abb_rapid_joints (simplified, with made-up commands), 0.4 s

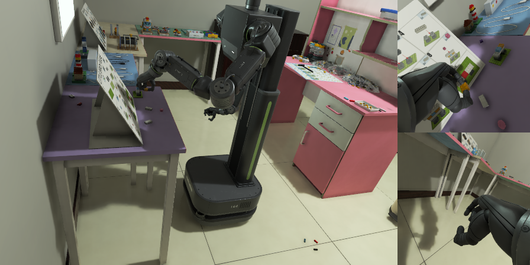R joints -41 0 3 51 45 50 16, 50 -319 500, 46 -11 -88, 43 -84 32, 16, tips 13 19 90, 14 59 92, 5 37 62, -8 34 55, -18 32 50. L joints 45 31 -55 104 42 -71 35, 521 54 855, -10 -11 -99, -91 41 5, 6, tips 16 -26 90, 15 -50 91, 6 -38 53, -9 -36 47, -18 -35 43. Torso joints 703. Base. Camera 674 1212 1361, -31 -80 -51, -95 28 13
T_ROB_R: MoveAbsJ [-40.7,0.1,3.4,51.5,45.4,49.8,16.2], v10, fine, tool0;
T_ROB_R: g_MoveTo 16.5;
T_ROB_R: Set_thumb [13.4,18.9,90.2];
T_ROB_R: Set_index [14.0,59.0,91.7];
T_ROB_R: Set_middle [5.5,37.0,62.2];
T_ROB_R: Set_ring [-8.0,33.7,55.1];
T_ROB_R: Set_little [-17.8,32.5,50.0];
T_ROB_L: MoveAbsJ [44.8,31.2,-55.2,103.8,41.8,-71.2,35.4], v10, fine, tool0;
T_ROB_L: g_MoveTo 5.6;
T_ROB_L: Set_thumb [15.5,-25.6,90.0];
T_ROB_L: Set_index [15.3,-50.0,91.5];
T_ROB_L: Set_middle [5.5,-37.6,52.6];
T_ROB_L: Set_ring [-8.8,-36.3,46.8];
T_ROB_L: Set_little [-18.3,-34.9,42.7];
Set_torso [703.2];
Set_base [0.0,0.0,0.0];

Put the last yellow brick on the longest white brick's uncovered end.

T_ROB_R: MoveAbsJ [-40.4,0.1,3.3,51.0,45.3,50.0,16.4], v10, fine, tool0;
T_ROB_R: g_MoveTo 16.9;
T_ROB_R: Set_thumb [13.5,18.3,90.7];
T_ROB_R: Set_index [13.9,59.5,92.1];
T_ROB_R: Set_middle [5.5,36.9,61.5];
T_ROB_R: Set_ring [-8.0,33.7,54.6];
T_ROB_R: Set_little [-17.3,32.4,49.4];
T_ROB_L: MoveAbsJ [48.1,13.9,-64.4,92.7,23.7,-72.9,56.1], v300, fine, tool0;
T_ROB_L: g_MoveTo 0.0;
T_ROB_L: Set_thumb [15.8,-29.6,88.1];
T_ROB_L: Set_index [16.2,-44.9,89.1];
T_ROB_L: Set_middle [5.5,-37.7,52.5];
T_ROB_L: Set_ring [-9.1,-35.7,47.2];
T_ROB_L: Set_little [-17.9,-34.9,42.8];
Set_torso [704.0];
Set_base [0.0,0.1,0.0];
